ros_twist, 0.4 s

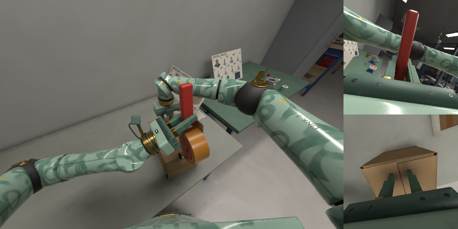R 518 -1 210, 0 0 -100, 36 -93 0, 33. L 359 -72 407, 42 -85 33, -90 -34 27, 22. Base. Head -3 46. Camera 126 -4 656, 70 -4 -72, -5 -100 0

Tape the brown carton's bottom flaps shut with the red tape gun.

right_twist: {linear: {x: -0.004, y: -0.007, z: 0.016}, angular: {x: 0.00, y: -0.02, z: 0.00}}
right_gripper: {position: 0.026}
left_twist: {linear: {x: 0.032, y: 0.013, z: -0.001}, angular: {x: -0.01, y: 0.01, z: 0.00}}
left_gripper: {position: 0.000}
cmd_vel: {linear: {x: 0.000, y: 0.000}, angular: {z: 0.000}}
head: {pan: 0.00, tilt: 0.00}
